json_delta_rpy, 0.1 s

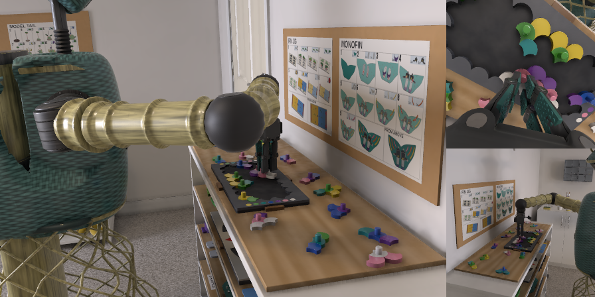R 618 -115 68, 0 0 -100, -31 95 0, 12. Base. Camera 330 -1420 479, 12 96 -26, 99 -13 -5

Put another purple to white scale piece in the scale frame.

{"arm": {"position": {"x": 0.1, "y": -0.2, "z": -1.3}, "grip": 0.00}}
